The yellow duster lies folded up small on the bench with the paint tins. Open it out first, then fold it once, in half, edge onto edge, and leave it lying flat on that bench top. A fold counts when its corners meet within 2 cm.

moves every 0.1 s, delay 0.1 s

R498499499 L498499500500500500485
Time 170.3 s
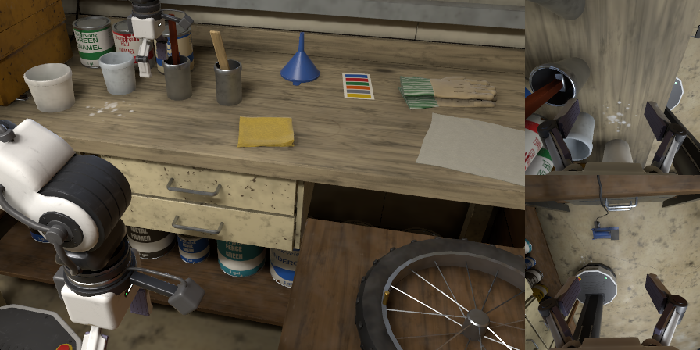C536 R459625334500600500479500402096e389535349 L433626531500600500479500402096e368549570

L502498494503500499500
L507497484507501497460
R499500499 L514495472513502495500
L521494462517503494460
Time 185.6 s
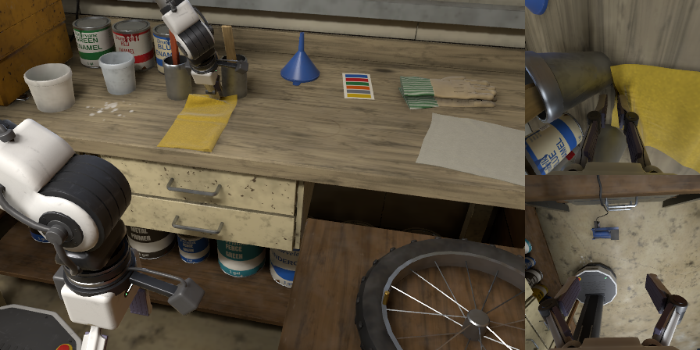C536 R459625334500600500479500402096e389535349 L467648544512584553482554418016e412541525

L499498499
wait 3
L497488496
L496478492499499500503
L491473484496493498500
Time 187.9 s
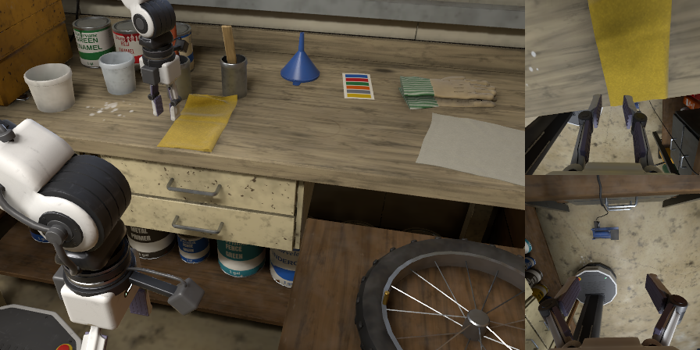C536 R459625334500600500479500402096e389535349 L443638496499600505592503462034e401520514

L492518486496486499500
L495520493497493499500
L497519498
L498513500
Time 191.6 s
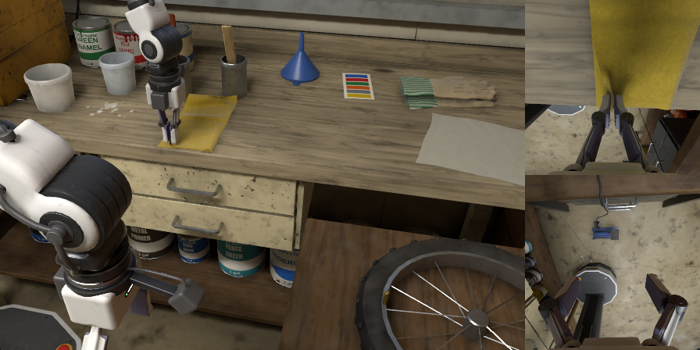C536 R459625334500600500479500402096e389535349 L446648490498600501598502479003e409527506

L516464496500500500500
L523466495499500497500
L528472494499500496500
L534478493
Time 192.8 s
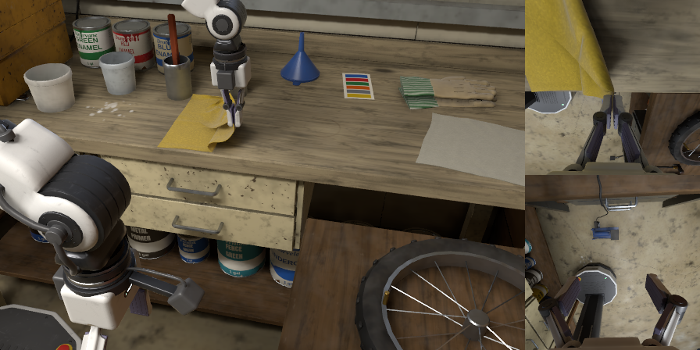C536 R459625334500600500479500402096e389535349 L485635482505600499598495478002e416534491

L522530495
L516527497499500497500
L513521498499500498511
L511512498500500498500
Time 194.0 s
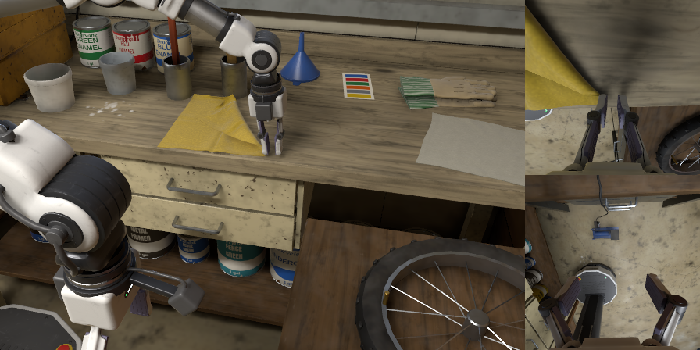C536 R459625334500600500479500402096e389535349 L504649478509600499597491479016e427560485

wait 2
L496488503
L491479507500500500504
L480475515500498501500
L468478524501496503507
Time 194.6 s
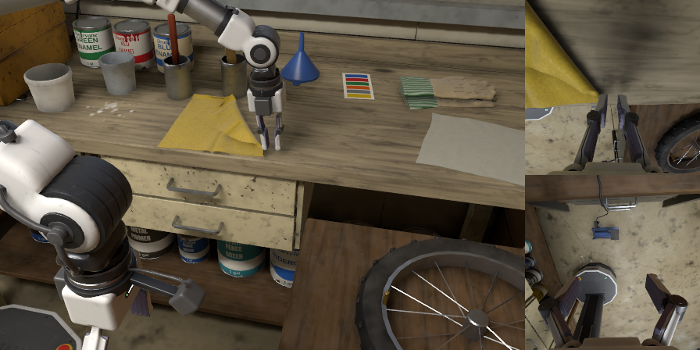C536 R459626334500600500479500402096e389535349 L503645480510600499597490479018e426555486

L460483530501495505500
L455488534500494505504
L454491535500494505500
L454492536501494506500
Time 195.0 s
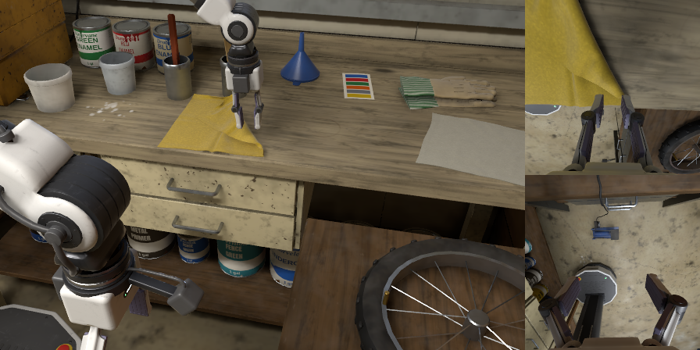C536 R459625334500600500479500402096e389535349 L489638491506600499599494485029e419540496

L455496538501494505500
L456501539501494503504
L457506539501494501500
L460508538501494501500
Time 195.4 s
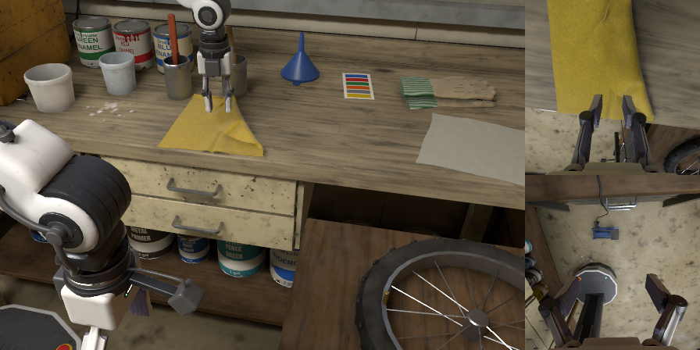C536 R459625334500600500479500402096e389535349 L471637506501600499600499493033e410531514

L467511531501495501500
L476515522501496501500
L486518512
L494519505
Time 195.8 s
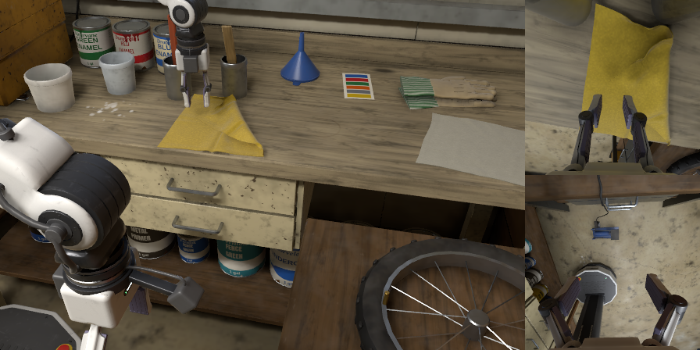C536 R458625335500600500479500402096e389535349 L458642518501600499600499500033e402533533

L498512501
hold
L498499500
hold
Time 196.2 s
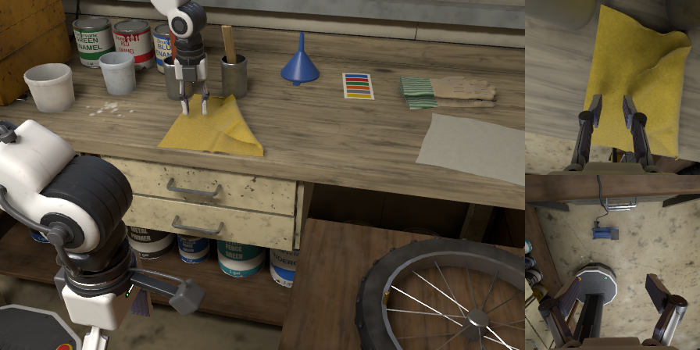C536 R459626334500600500479500402096e389535349 L457647520500600500600500501033e403536534

hold
L499500499
L500502499500499500500
L500504500
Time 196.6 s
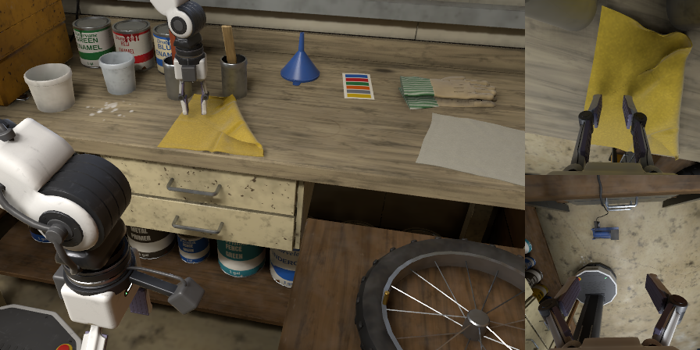C536 R459625334500600500479500402096e389535349 L457647520500600500600500501033e403536534

L499505500
L499505500
L499504500
L499504499
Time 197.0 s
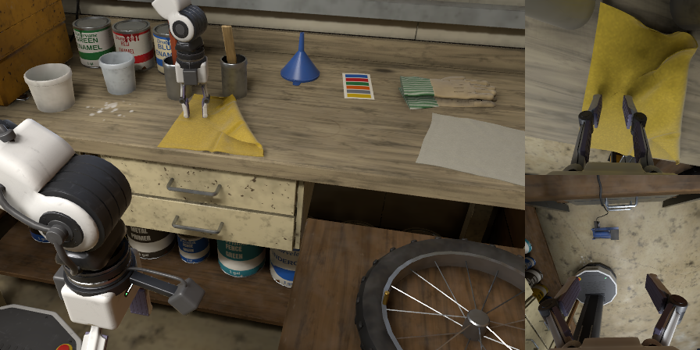C536 R459625334500600500479500402096e389535349 L457650520500600500600500502033e405537533

L498505499
L498505499
L498499499
hold
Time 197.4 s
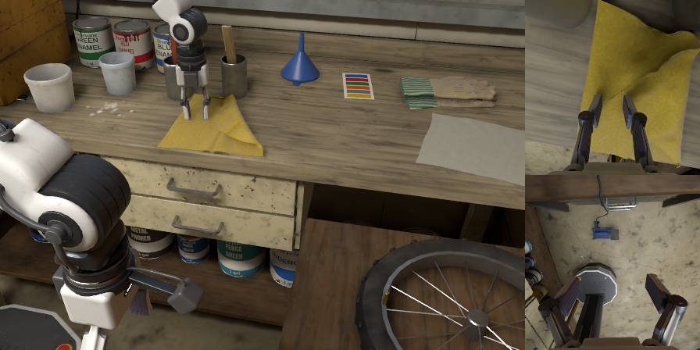C536 R458625334500600500479500402096e389535349 L457651520501600500600499502033e405538533

hold
L498499500
hold
hold
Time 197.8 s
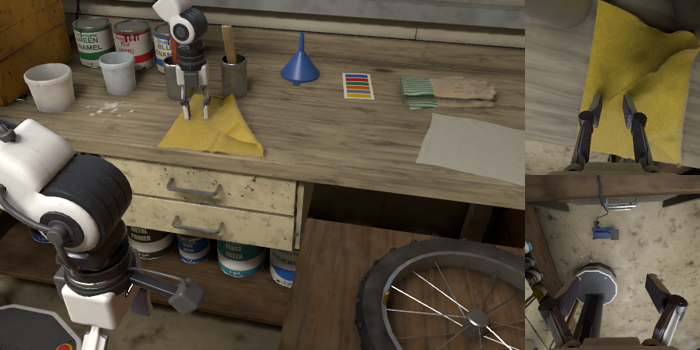C536 R459625334500600500479500402096e389535349 L457651520500600500600500502033e405538533

L500499499500500500490
L502499499500500500490
L504499500500500500490
L504499500500500500490
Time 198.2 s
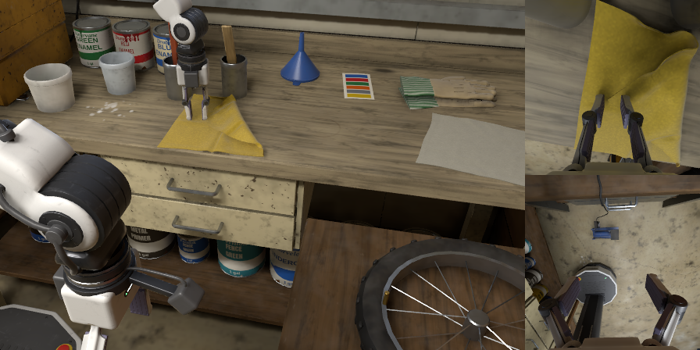C536 R459625334500600500479500402096e389535349 L458651520500600500600500502026e406538532

L502499499500500500490
hold
hold
hold
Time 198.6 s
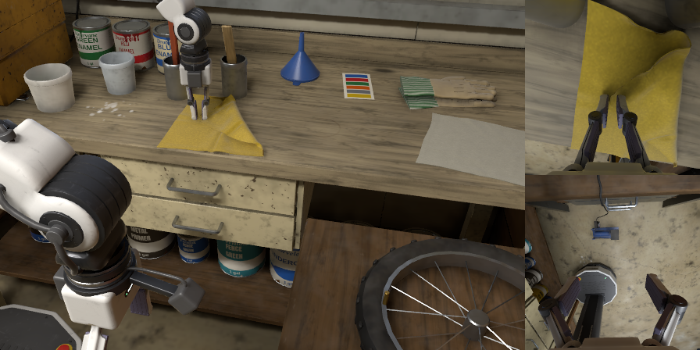C536 R459625334500600500479500402096e389535349 L459651520500600500600500502013e407538531

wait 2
L500499500500500500494
L502499500501500500494
L503499499503500499495
L503496498507500499500
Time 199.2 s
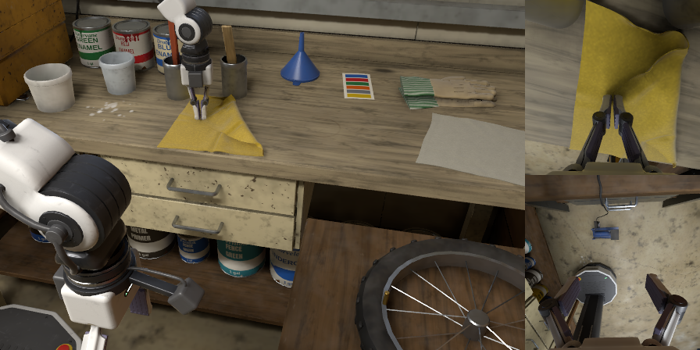C536 R459625334500600500479500402096e389535349 L460651520500600501600500502002e407538531

L503487497510500498500
L504476495512500497500
L509467493514499496500
L515463494517497495500
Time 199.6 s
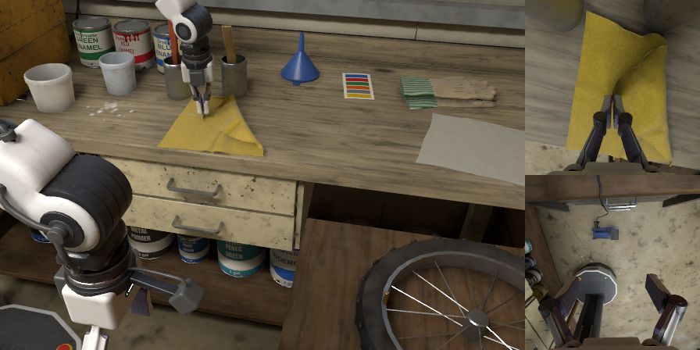C536 R459625334500600500479500402096e389535349 L462645519503599515600497502002e408534524

L523465497517497495500
L529470500516497494500
L534478504514496493500
L537483508512496491500
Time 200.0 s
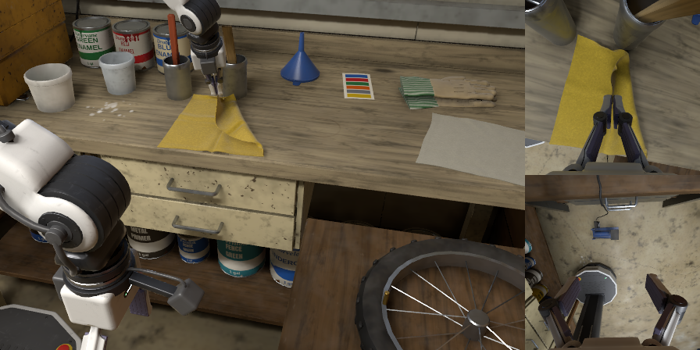C536 R459625334500600500479500402096e389535349 L473632518509593537599489505002e409528510

L538491511508496490500
L537498514504496489500
L537507516500497489500
L535514517498497489500
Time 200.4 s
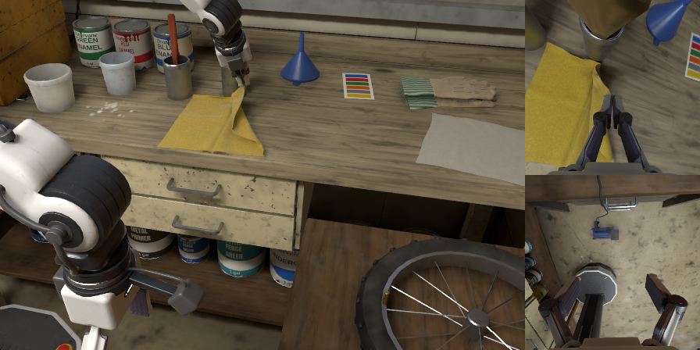C536 R459625334500600500479500402096e389535349 L489629523518587546596475509002e414533503

L532520517496497490500
L529524516495497490500
L524528515495497491500
L519530512495497492500
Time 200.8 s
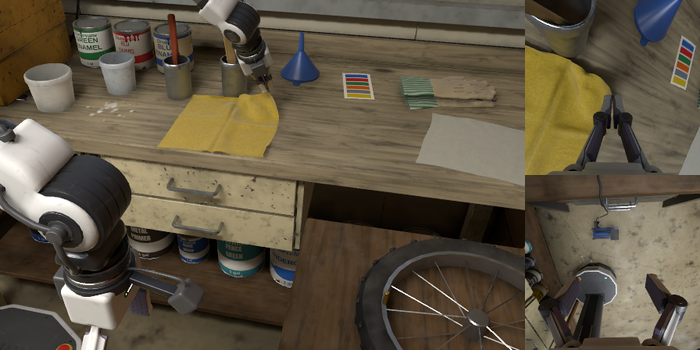C536 R459625334500600500479500402096e389535349 L502638529527586543592464516002e420545506

L514527510496497493500
L510520508497498494511
L509511506
L509503505499500498508
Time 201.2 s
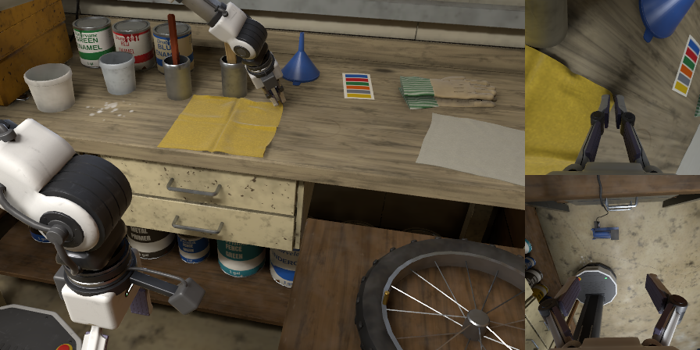C536 R459625334500600500479500402096e389535349 L508648533532586539588458521013e424556507

L509498504
L508498505
L508498505
L507499505
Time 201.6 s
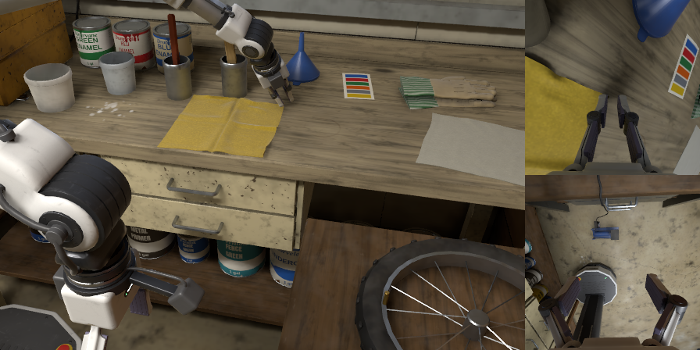C536 R459625334500600500479500402096e389535349 L513648535533586539588457521016e426561507

hold
hold
L498497499
hold
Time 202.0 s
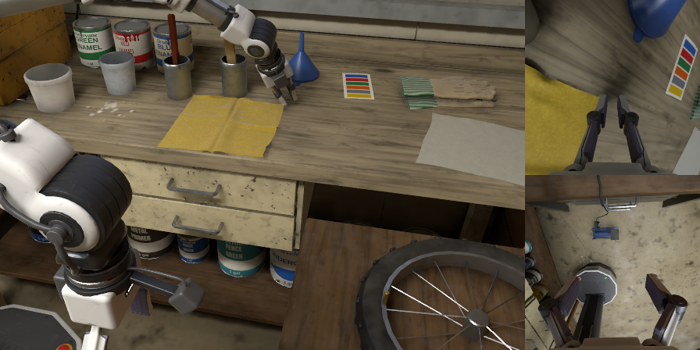C536 R459625334500600500479500402096e389535349 L515649536533586539588457521016e426565507

hold
hold
L495489496
L491480492500500501503
L482475484499503504500
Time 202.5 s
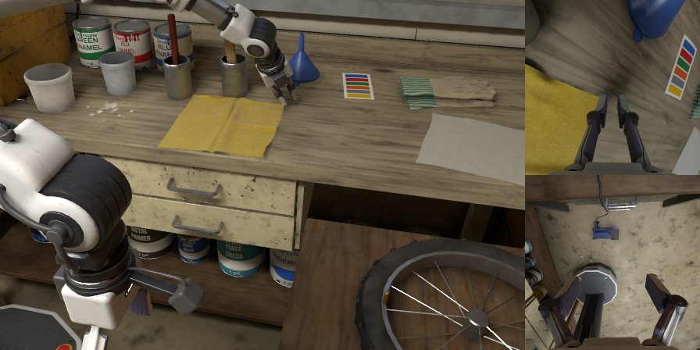C536 R459625334500600500479500402096e389535349 L514647536533586539588457521016e426563507

L473478477497506507505
L465483471495508510500
L460487469494510512503
L458490468494511514500
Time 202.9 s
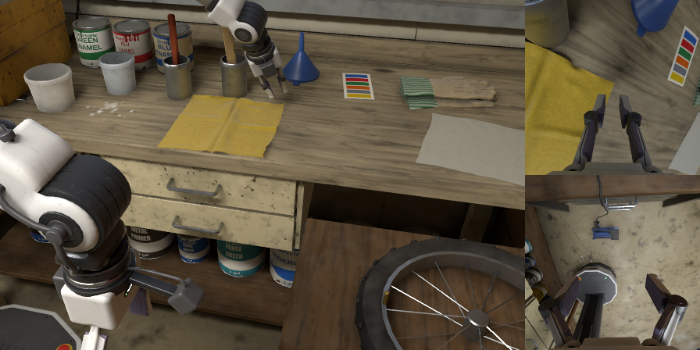C536 R459625334500600500479500402096e389535349 L505639528528590534592465516022e422549507

L458490467494511514503
L458490467493510514500
L458491468493510514500
L455494470494509512500
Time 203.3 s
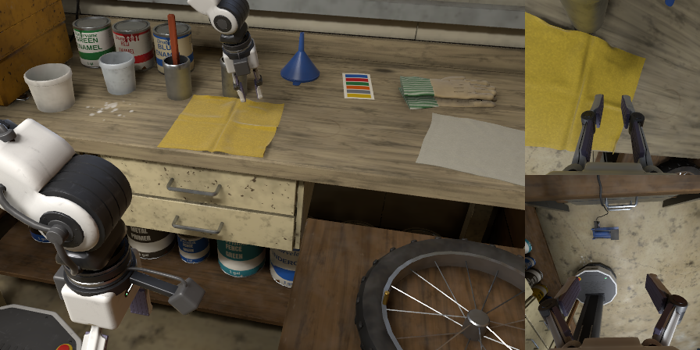C536 R459625334500600500479500402096e389535349 L489635515516596523598482504028e416536507

L453499472494509509504
L450503476493507507500
L449507480493506505500
L448509481494506504500
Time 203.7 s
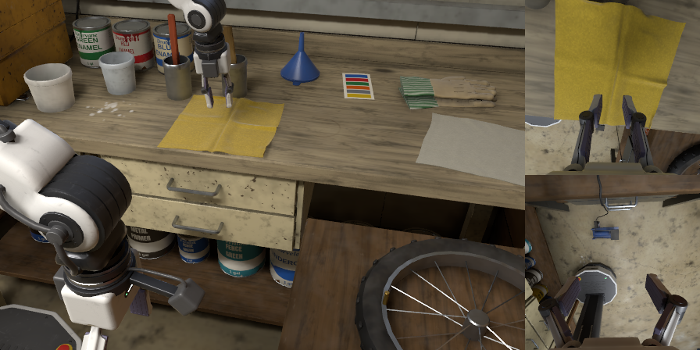C536 R459625334500600500479500402096e389535349 L471634503506599513600495492032e409527507

L448509481494507504500
L450509481494506504500
L453510482494506504500
L463514486495504503500
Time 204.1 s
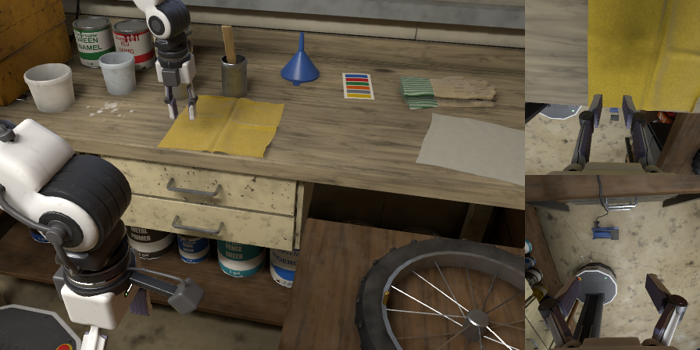C536 R459625334500600500479500402096e389535349 L451638496503600505599498483032e404521510

L474518491497503502500
L486520496
L494519499
L498512500
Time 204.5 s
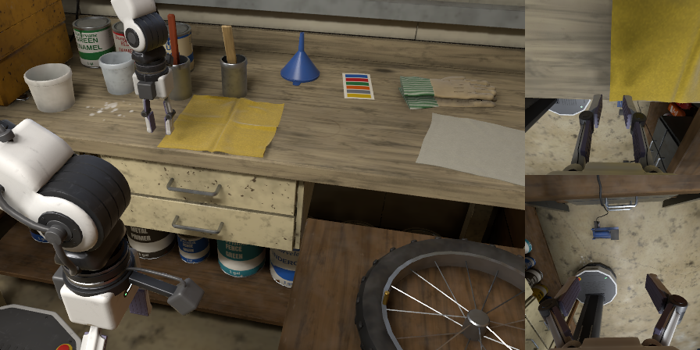C536 R459625334500600500479500402096e389535349 L440645491500600501598500479032e405522510

L498504500499500500500
hold
hold
hold
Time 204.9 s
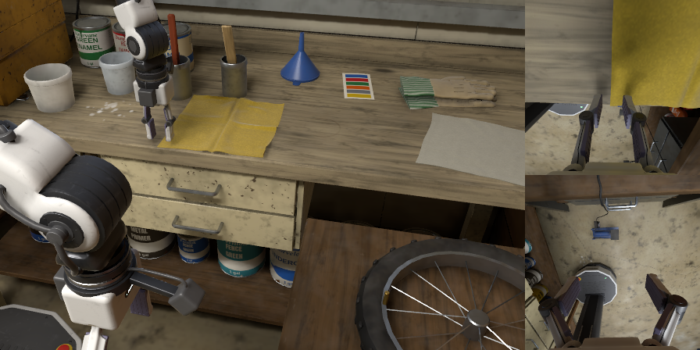C536 R459625334500600500479500402096e389535349 L440648491500600500598500479032e406524510

L499501499
L500503499
L500504499
L499505499
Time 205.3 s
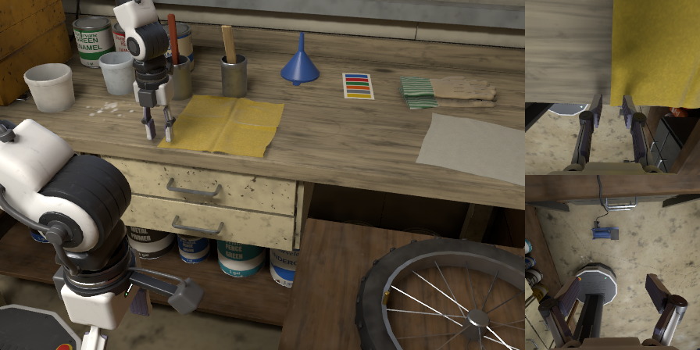C536 R459625334500600500479500402096e389535349 L440648491500600500598500479032e407525509

L499505500
L499505500
L498505500
L498505500
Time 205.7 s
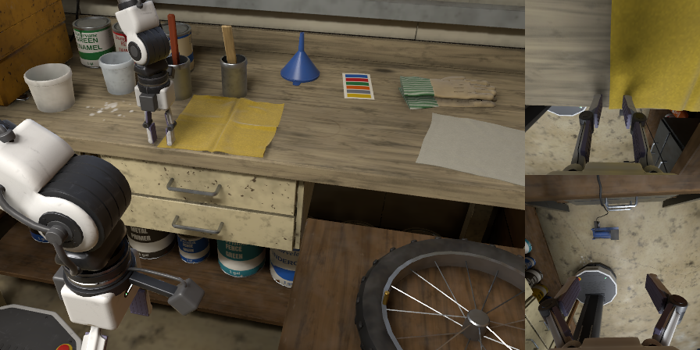C536 R459625334500600500479500402096e389535349 L440651491500600500598500479032e408526509

L498499500
hold
hold
hold
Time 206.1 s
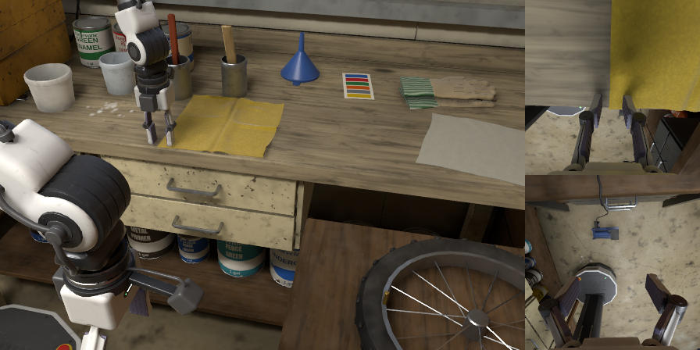C536 R459625334500600500479500402096e389535349 L440651491500600500598500479032e408526508

hold
hold
L500500500500499500493
L503500499500499500484
L504499499500500500500
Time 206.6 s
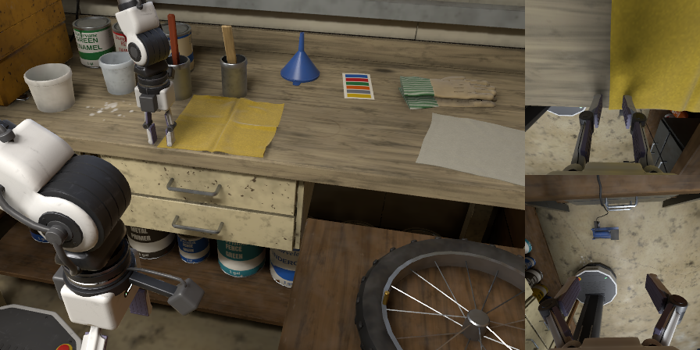C536 R459625334500600500479500402096e389535349 L441651491500600500598500479028e408526508

L503499499
hold
L500500500
hold
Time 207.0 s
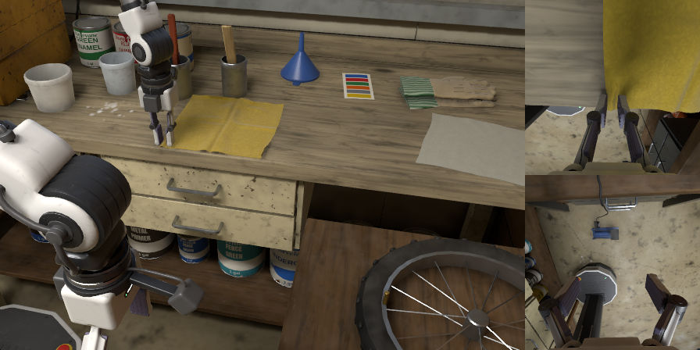C536 R459625334500600500479500402096e389535349 L442651490500600500598500479016e409527507

hold
hold
L501500500500500500492
L503500499500500500492
L504500499500500500492
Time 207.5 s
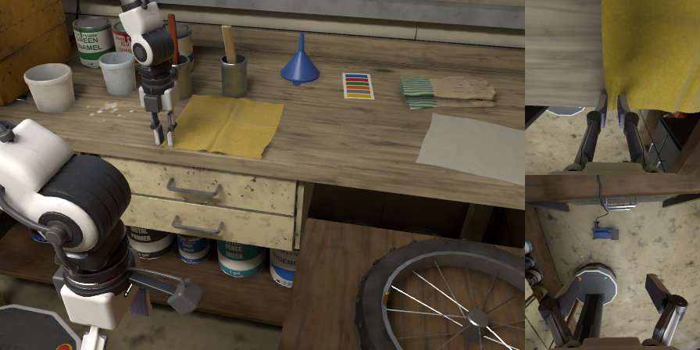C536 R459625334500600500479500402096e389535349 L443651490500600500598500479012e409527507

L504497499500500500495
L505488499501500502500
L506476498501500504500
L510467497
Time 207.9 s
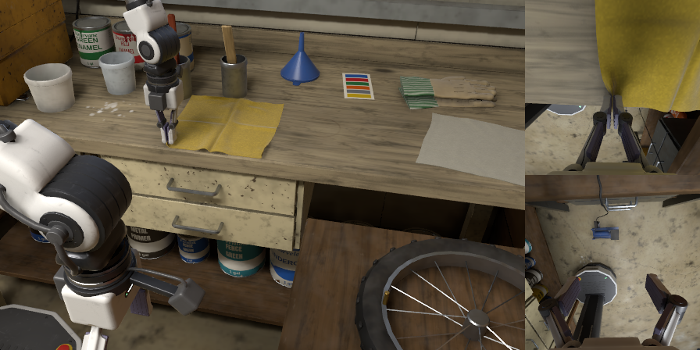C536 R459625334500600500479500402096e389535349 L445648490498600501598502479002e409527506

L516463496500500500500
L523466495500500497500
L529471494499500496500
L534478493
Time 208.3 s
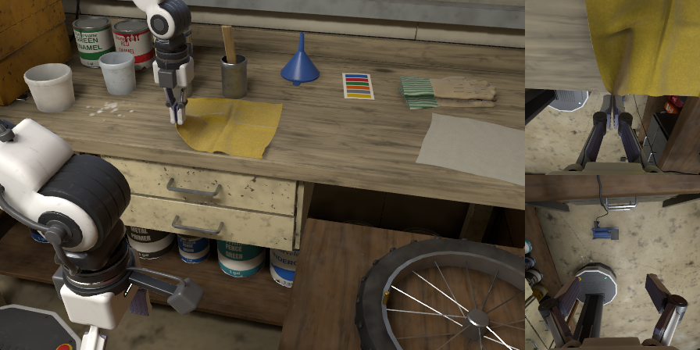C536 R458625334500600500479500402096e389535349 L453635488499600500598502479002e405520503

L538484492
L540491492500500499500
L539498491
L539506492500500498500
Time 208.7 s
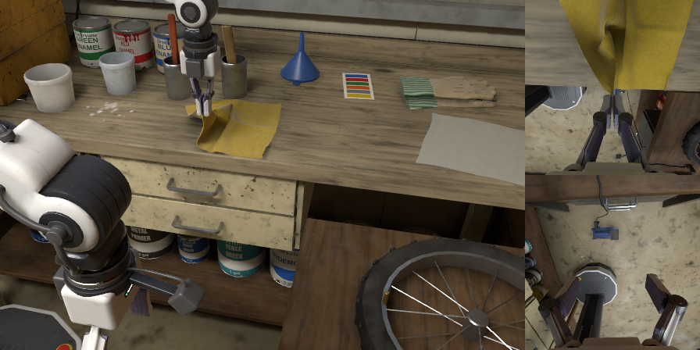C536 R459625334500600500479500402096e389535349 L469629485500600500598500479002e408523497

L538512492
L536519493500500497500
L533524493
L527529495
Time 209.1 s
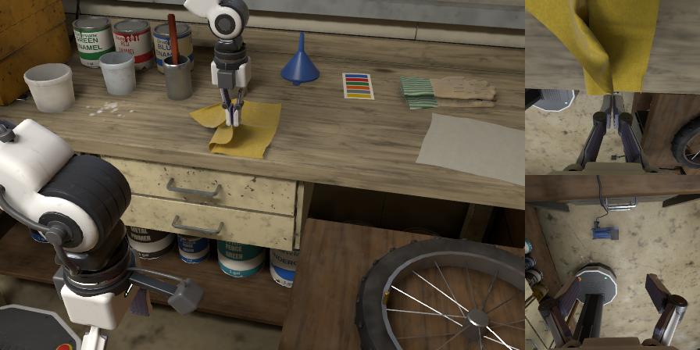C536 R459625334500600500479500402096e389535349 L485635482501600500598499479002e417535491

L522530496
L516527497
L512521497500500498511
L510512498
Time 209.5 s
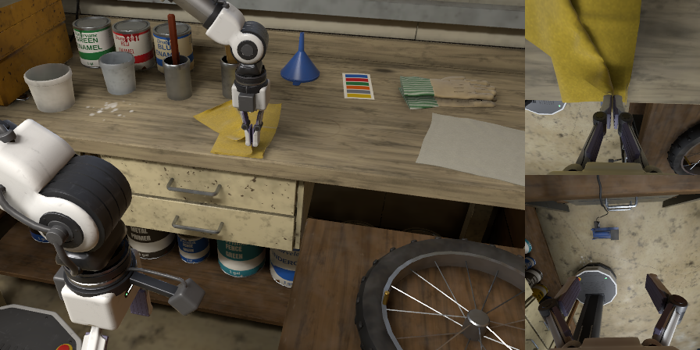C536 R459625334500600500479500402096e389535349 L494646480502600500598498479003e424549487

L509505498500500499510
L508501498
L507499498
L506499499
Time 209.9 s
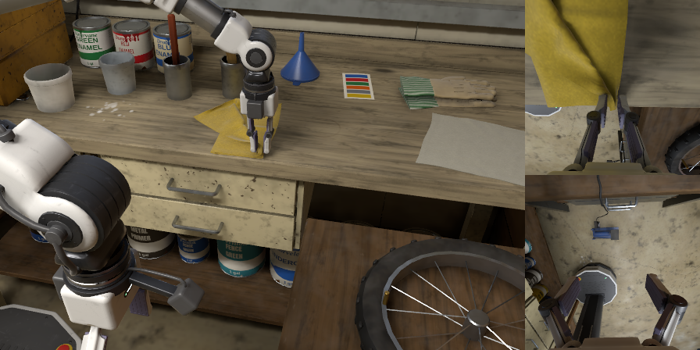C536 R459625334500600500479500402096e389535349 L498649479502600500598498479016e426556485

L505499499
hold
L500499500
hold
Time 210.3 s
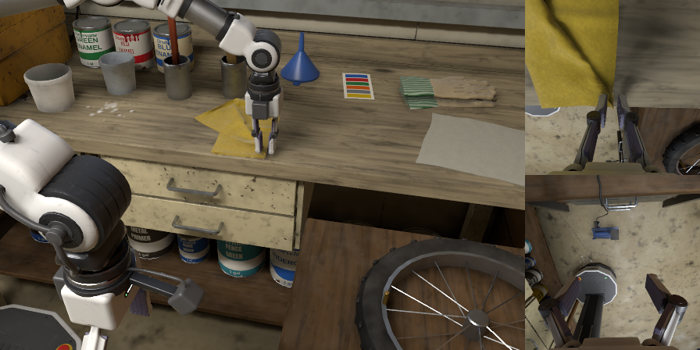C536 R459625334500600500479500402096e389535349 L500649479502600500598498479016e427559485

hold
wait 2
L496489502
L493479506500500500504
L483476515500498500500
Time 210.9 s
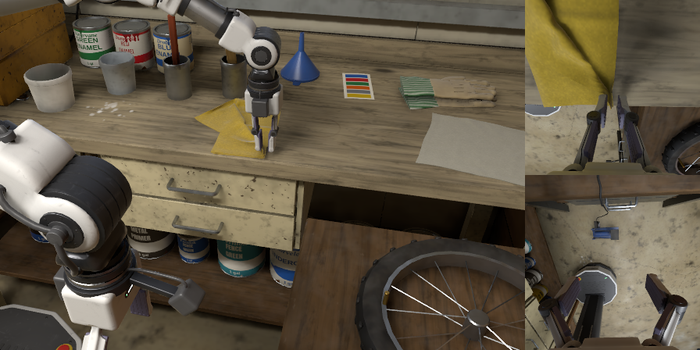C536 R459626334500600500479500402096e389535349 L500646480503600500598497479016e427558485

L472479523500496500508
L463484529500495501500
L458487533500494502505
L456491534500494502500
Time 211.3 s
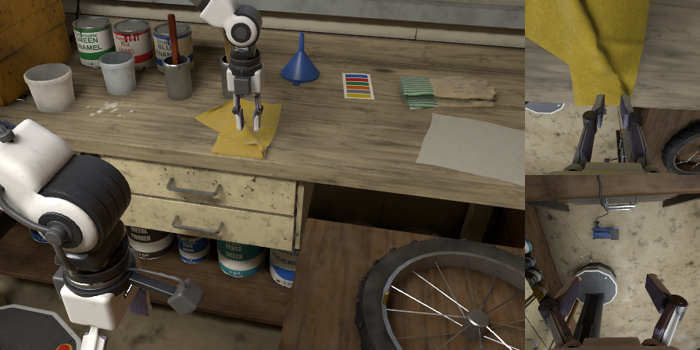C536 R459625334500600500479500402096e389535349 L489639489502600500599497484028e421543493

L457493535500494502500
L458498536500494502500
L458502537501493501503
L459506536501493501500
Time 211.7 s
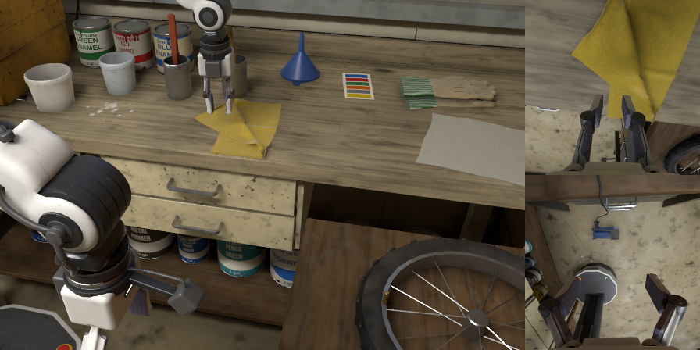C536 R459625334500600500479500402096e389535349 L472637503501600499600499493033e412532510

L462508534501494501500
L469511528501495501500
L478515519
L488518510501498501500
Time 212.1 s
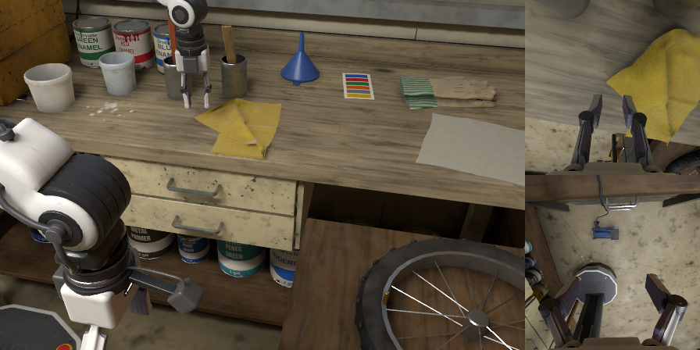C536 R459625335500600500479500402096e389535349 L458641516501600499600499500033e403531530

L494518504
L498511501
L498504500
hold
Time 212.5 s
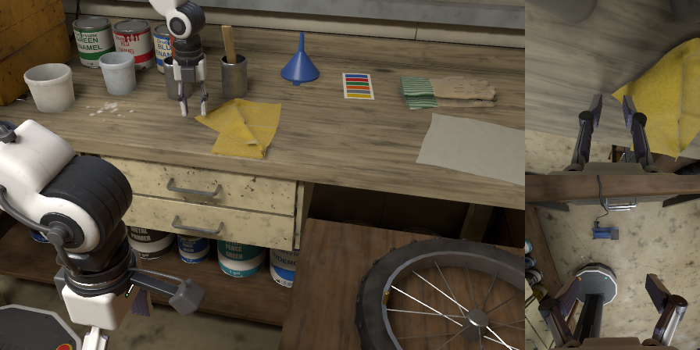C536 R459626334500600500479500402096e389535349 L456647518500600500600500502033e403535533

hold
hold
hold
L500501500
L501502502
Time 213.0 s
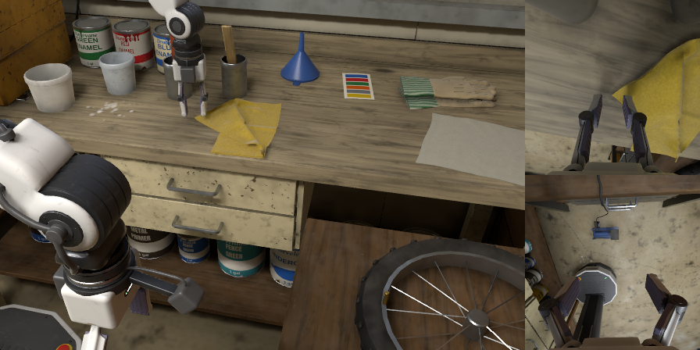C536 R459625334500600500479500402096e389535349 L456647518500600500600500502033e404535533

L501504502500501499500
L499505501
L498505500
L498504499
